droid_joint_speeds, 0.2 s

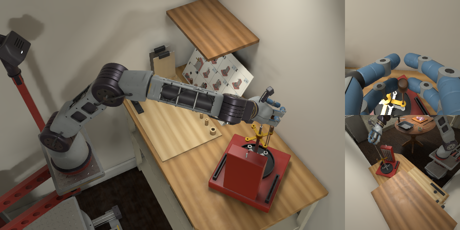R joints 41 36 64 51 48 20, 988 -419 443, 81 5 -58, 8 -100 1, 4, tips 18 -10 147, 18 10 147, -18 13 144, -18 -12 144. Torso joints 391. Base. Camera 336 -1010 1421, 26 59 -77, 89 -45 -5

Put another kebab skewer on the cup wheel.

[0.00, 0.01, 0.05, 0.04, -0.04, -0.06, 0.97, 0.000, 0.000, 0.000, 0.000, 0.000, 0.000, 0.000, 0.000, 0.000, 0.000, 0.000, 0.000, 0.000, 0.000, 0.000, 0.00]
